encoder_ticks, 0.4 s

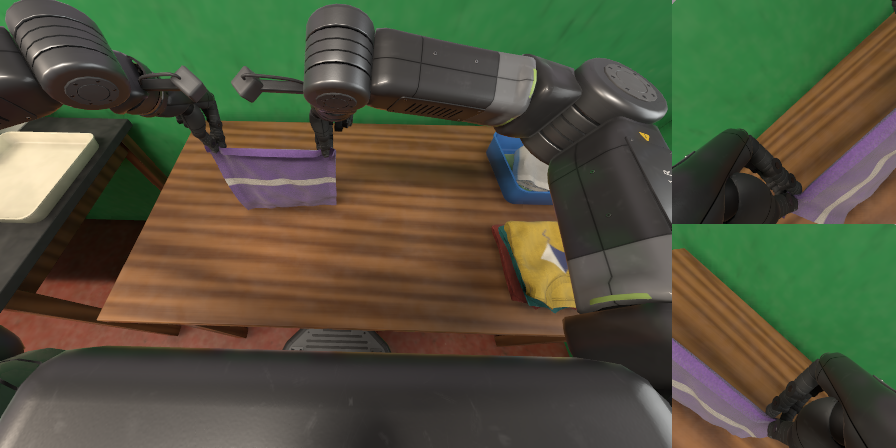R joints 94 16 -78 110 58 -98 83, 441 33 248, 0 0 -100, 100 10 0, 0, tips 15 36 126, 25 50 126, 5 53 126, -10 43 56, -22 42 51. L joints 119 66 -106 125 74 -67 55, 442 245 249, 1 0 -100, -99 14 -1, 0, tips 13 -40 125, 25 -49 125, 6 -52 126, -10 -43 56, -22 -42 51. Torso joints 294. Base. Camera 80 4 568, 50 1 -86, 2 -100 0
3112,2226,1156,3298,2704,934,2992,0,15,36,126,25,50,126,5,53,126,-10,43,56,-22,42,51,3402,2804,837,3467,2885,1283,2672,0,13,-40,125,25,-49,125,6,-52,126,-10,-43,56,-22,-42,51,294,0,0,2048

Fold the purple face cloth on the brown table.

3135,2262,1191,3313,2743,916,2962,0,20,78,105,18,31,117,5,35,116,-11,42,56,-21,41,52,3427,2754,867,3461,2916,1234,2725,0,20,-77,105,18,-32,117,4,-34,115,-11,-44,55,-21,-41,51,294,0,0,2048
